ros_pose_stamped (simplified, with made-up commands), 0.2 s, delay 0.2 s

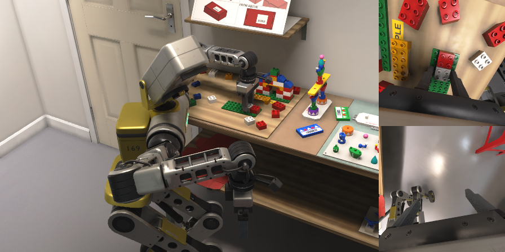R 291 -447 158, 0 0 -100, 0 -100 0, 110. L 332 333 34, 0 0 -100, -49 -87 0, 41. Base. Camera 278 -1372 1074, -10 83 -55, 99 7 -8
right_pose: {position: {x: 0.2910, y: -0.4473, z: 0.1584}, orientation: {x: -1.000, y: 0.000, z: 0.000, w: 0.000}}
right_gripper: {position: 0.1100}
left_pose: {position: {x: 0.3316, y: 0.3328, z: 0.0342}, orientation: {x: -0.968, y: 0.252, z: 0.000, w: 0.000}}
left_gripper: {position: 0.0408}
base: {forward: 0.0000, left: 0.0000, turn_left: 0.000}

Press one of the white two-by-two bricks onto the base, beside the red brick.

right_pose: {position: {x: 0.2911, y: -0.4472, z: 0.1588}, orientation: {x: -1.000, y: 0.000, z: 0.000, w: 0.000}}
left_pose: {position: {x: 0.3315, y: 0.3328, z: 0.0409}, orientation: {x: -0.968, y: 0.252, z: 0.000, w: 0.000}}
left_gripper: {position: 0.0456}
